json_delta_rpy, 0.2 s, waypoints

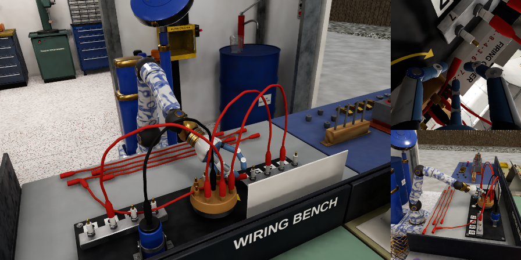R 651 105 88, 80 40 -44, 36 26 90, 38, tips 0 -27 146, 23 13 146, -24 14 146. Base. Camera 1258 -283 592, -82 36 -45, 42 91 -4

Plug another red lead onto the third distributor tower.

{"arm": {"position": {"x": 5.1, "y": 2.9, "z": -2.8}, "rotation": {"roll": 0.2, "pitch": -0.5, "yaw": 0.2}, "thumb": {"thumb_x": 0.0, "thumb_y": -0.1, "thumb_z": 0.0}, "index": {"index_x": 0.0, "index_y": 0.7, "index_z": 0.3}, "middle": {"middle_x": -0.1, "middle_y": 0.1, "middle_z": -0.1}}}
